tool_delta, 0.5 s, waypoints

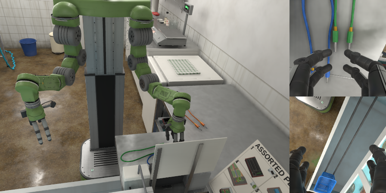R -433 713 726, 0 100 1, 62 0 -79, 126, tips 18 -74 147, 18 74 147, -18 74 147, -18 -74 147. L 216 789 788, 0 100 0, -38 0 92, 24, tips 18 20 146, 18 -20 147, -18 -20 147, -18 20 146. Base. Camera 1694, 5 55 83, 100 -8 0

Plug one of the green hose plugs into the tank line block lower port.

R500500500i500500500m500500500r500500500 L469503537500499501496t500498501i500501500m500501500r500499500 B500500500
